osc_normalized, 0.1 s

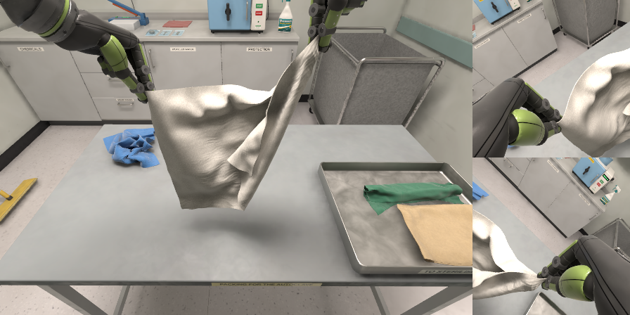R 458 -122 1253, 1 1 -100, 98 19 1, 0, tips 15 46 125, 27 50 126, 5 50 127, -10 43 56, -22 42 51. L 474 160 1162, -7 -28 -96, -98 21 1, 0, tips 15 -44 125, 24 -50 126, 6 -47 125, -10 -43 56, -22 -42 51. Base. Head 0 42. Camera 106 1 1347, 74 0 -67, 0 -100 0

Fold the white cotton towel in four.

[0.004, -0.021, -0.076, -0.001, -0.001, -0.018, 1.00, 0.000, 0.000, 0.000, 0.000, 0.000, 0.000, 0.000, 0.000, 0.000, 0.000, 0.000, 0.000, 0.000, 0.000, 0.000, -0.017, 0.064, 0.035, 0.085, -0.024, 0.036, 1.00, 0.000, 0.000, 0.000, 0.000, 0.000, 0.000, 0.000, 0.000, 0.000, 0.000, 0.000, 0.000, 0.000, 0.000, 0.000, 0.000, 0.000, 0.000, 0.000, 0.000]
